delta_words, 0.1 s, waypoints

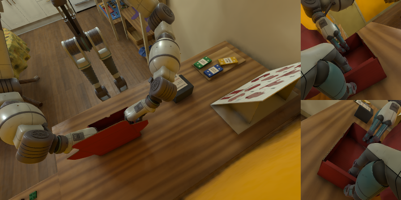R -346 640 164, -7 100 -3, 89 8 45, 5, tips 22 41 153, 30 67 154, 6 67 154. L -148 634 259, -17 98 -9, 88 20 44, 5, tips 22 -49 151, 29 -73 153, 6 -74 153. Base. Camera 688, -10 85 52, 99 11 0

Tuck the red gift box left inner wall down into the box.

R away 1 close 5t502512497i500495498m500495498 L left 2 down 5 away 3 tipaway 0 close 4t502483494i500512496m501506498 B500500500
